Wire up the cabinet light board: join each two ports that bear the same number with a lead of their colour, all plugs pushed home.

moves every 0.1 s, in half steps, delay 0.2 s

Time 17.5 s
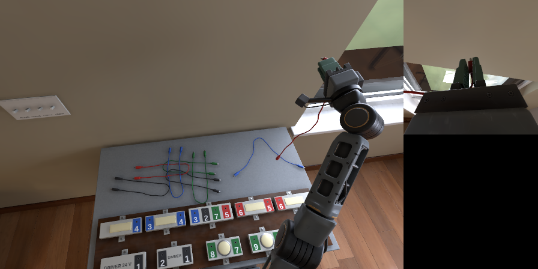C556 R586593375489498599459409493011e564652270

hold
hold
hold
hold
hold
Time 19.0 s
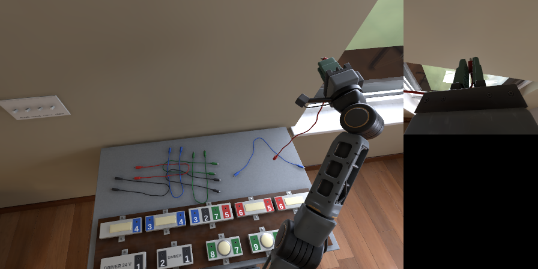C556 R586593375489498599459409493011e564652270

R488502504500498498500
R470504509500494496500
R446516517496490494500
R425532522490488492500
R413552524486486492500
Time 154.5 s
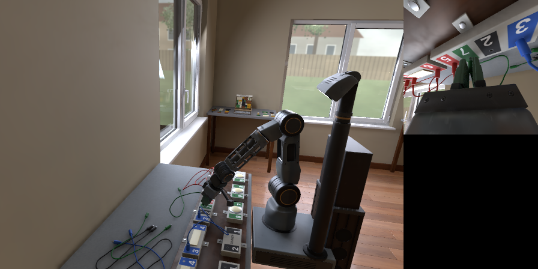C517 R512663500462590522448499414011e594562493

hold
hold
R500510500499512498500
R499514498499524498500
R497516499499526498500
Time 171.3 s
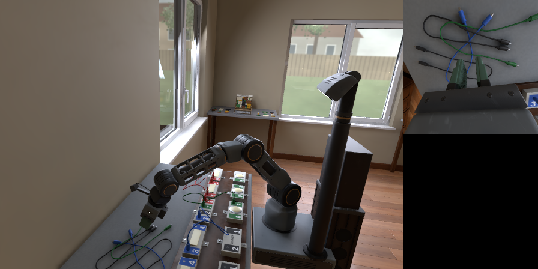C517 R455651442459591509520500598021e550584471

hold
hold
R497504511504508499540
R494508525510518499500
R487514544518534498500
R483516563525550498500
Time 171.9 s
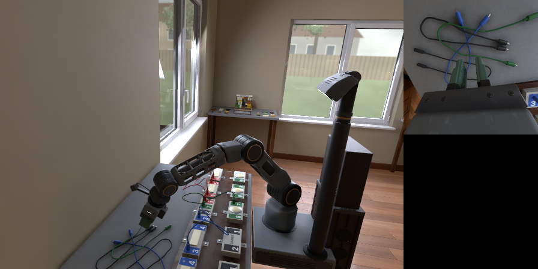C517 R455651444460591512524498597021e549585471

R478518575531558505500
R480516578537562509500
R480514574537564515500
R481514571537562524500
R483512569537560530500
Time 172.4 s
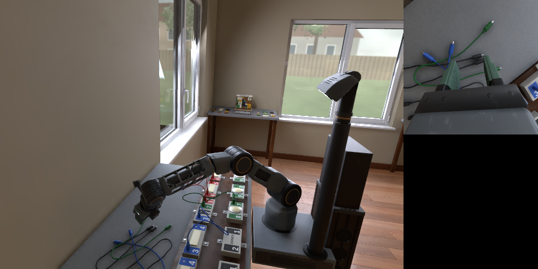C517 R450655462474581553568477569054e540596468

R483510563534556533500
R485510556531550536500
R490508546526542536500
R495506531520528527500
R498504520510516518500
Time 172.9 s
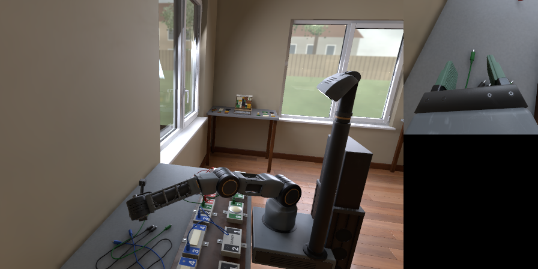C517 R445658479491554584598490517061e529619466

R499500509504508507500
hold
R500502500500500500500
R500500500
hold
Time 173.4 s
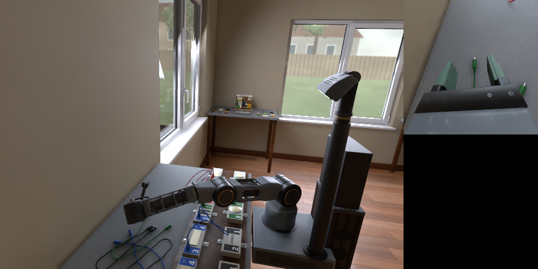C517 R445659482495547588600500505061e526630467

hold
R501508504500500500461
R501518510500502500500
R502530518500504500500
R504542524500504500500
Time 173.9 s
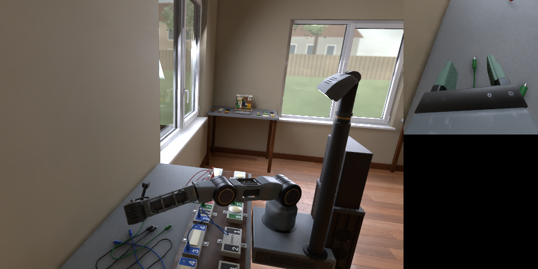C517 R445660483495547588600500505061e526629467

R503540522
R501532516500502500500
R499526511
R498522507
R499516504
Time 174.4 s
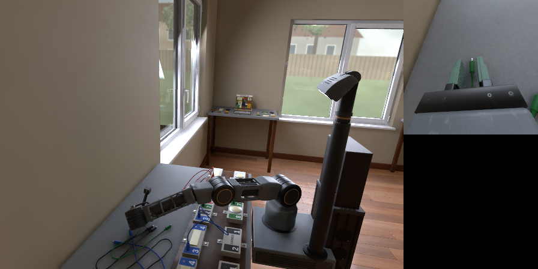C517 R445670488498547588600500502022e525630469

R501510502
R501504502
hold
R500504500499500498478
hold
hold
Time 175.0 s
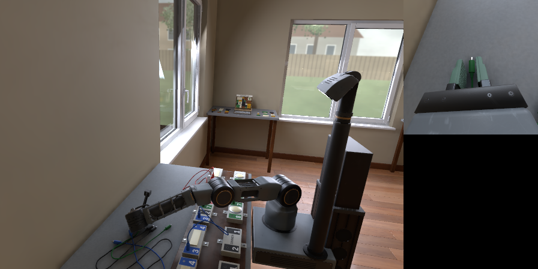C517 R445672489498547588600501502023e525632470

hold
hold
hold
hold
hold
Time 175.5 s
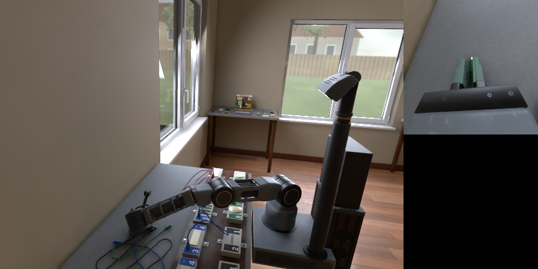C517 R445672489498547588600500503011e525633470

R503498501
R501488502500500500500
R495462504498500507500
R490434508493502517500
R485408511487502532500
R480392517483502544500
R478380518478504554500
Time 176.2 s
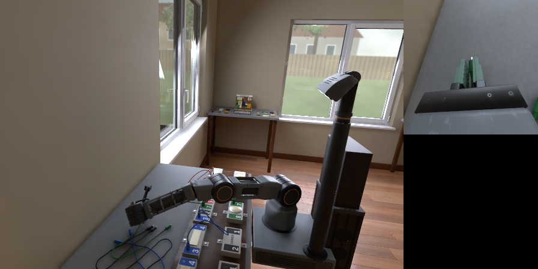C517 R444665490495549587600506502011e526626471

R477374518475506559500
R477370518474506561500
R477372518472506562500
R478372516472504562500
R477370514471504564500
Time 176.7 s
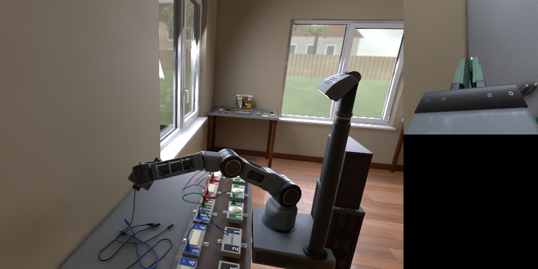C517 R438632495471557577584554492011e534600477

R479370513469504565500
R478368511468504563500
R482368510468502561500
R485376507469500559500
R489388506471500554500
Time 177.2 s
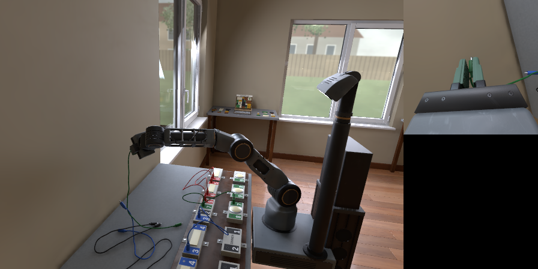C517 R432596498440550562539586467011e543587483

R493404504475498546500
R494426502482498535500
R496440501486498528500
R494448500487498525500
R496448501487498523500
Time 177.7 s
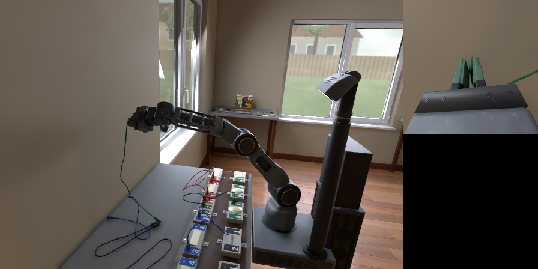C517 R430567500420532551499584445011e547583486

R498452501489496523500
R497456499490496520500
R500468500492498515500
R497482499494498508500
R500492500497500505500
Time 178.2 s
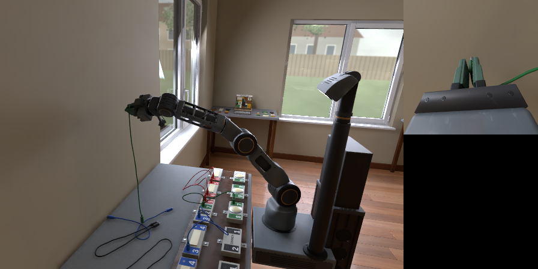C517 R429554500413519546483575436011e547583486

R500498500
hold
hold
hold
hold
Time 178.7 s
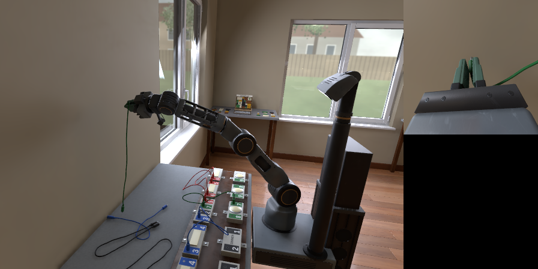C517 R429551500412516545479572434011e547583487

hold
hold
hold
hold
hold
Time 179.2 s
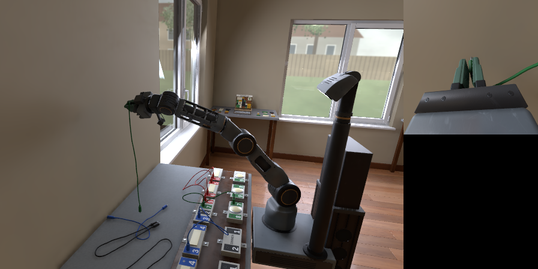C517 R429551500412516545479572434011e547583487

hold
hold
hold
hold
hold
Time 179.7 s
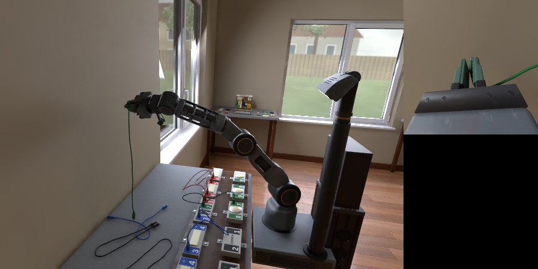C517 R429551500412516545479572434011e547583487

hold
hold
hold
hold
hold
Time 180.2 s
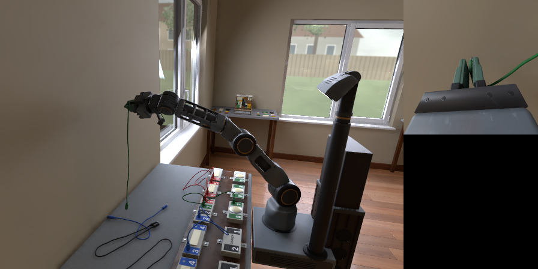C517 R429551500412516545479572434011e547583487

hold
hold
hold
hold
hold
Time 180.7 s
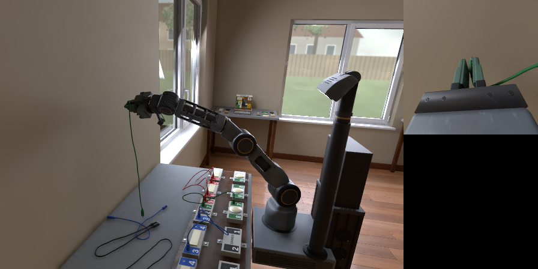C517 R429551500412516545479572434011e547583487

hold
hold
hold
hold
hold
